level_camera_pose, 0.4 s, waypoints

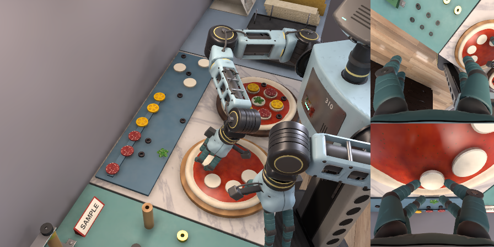R 77 911 706, -40 90 16, -37 0 -93, 43, tips 18 -29 131, 19 30 131, -19 22 130, -19 -22 130. L 178 697 389, 0 100 0, -22 0 98, 112, tips 19 66 131, 19 -66 131, -19 -66 131, -19 66 131. Base. Camera 964, 1 73 68, 100 -2 0
R519728426460590516463500407043t500500500i500500500m500500500r500500500 L544674347500600500478500598112t500500500i500500500m500500500r500500500 B500500500

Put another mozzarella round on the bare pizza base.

R519729426460591515464500407028t500504499i500493498 L545674347500600500478500598112
